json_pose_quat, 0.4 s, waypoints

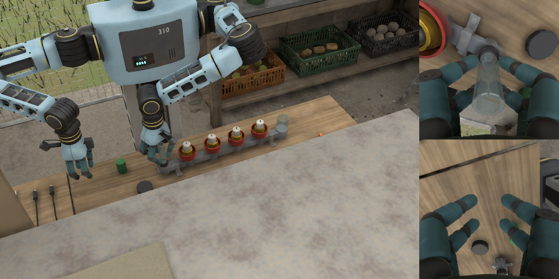R 320 -308 890, 0 0 -100, -97 26 0, 28, tips 19 -22 131, 19 22 131, -19 22 131, -19 -22 131. L 333 -80 872, 0 0 -100, 43 -90 0, 23, tips 18 19 129, 19 -21 130, -19 -10 128, -19 8 127. Base. Camera 1196 -220 1783, -67 24 -70, 37 93 -3
{"right": {"position": [0.320, -0.308, 0.890], "rotation": [0.001, -0.609, 0.793, 0.000], "gripper": 0.028, "thumb": [0.019, -0.022, 0.131], "index": [0.019, 0.022, 0.131], "middle": [-0.019, 0.022, 0.131], "ring": [-0.019, -0.022, 0.131]}, "left": {"position": [0.333, -0.080, 0.872], "rotation": [0.001, 0.975, 0.222, -0.001], "gripper": 0.023, "thumb": [0.018, 0.019, 0.129], "index": [0.019, -0.021, 0.130], "middle": [-0.019, -0.010, 0.128], "ring": [-0.019, 0.008, 0.127]}, "base": [0.000, 0.000, 0.000]}

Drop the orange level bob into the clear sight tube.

{"right": {"position": [0.319, -0.308, 0.890], "rotation": [-0.001, -0.611, 0.792, -0.001], "thumb": [0.019, -0.021, 0.130]}, "left": {"position": [0.335, -0.054, 0.955], "rotation": [0.000, 0.976, 0.219, 0.001], "gripper": 0.035, "thumb": [0.019, 0.025, 0.131], "index": [0.019, -0.026, 0.131], "middle": [-0.019, -0.025, 0.131], "ring": [-0.019, 0.025, 0.131]}}
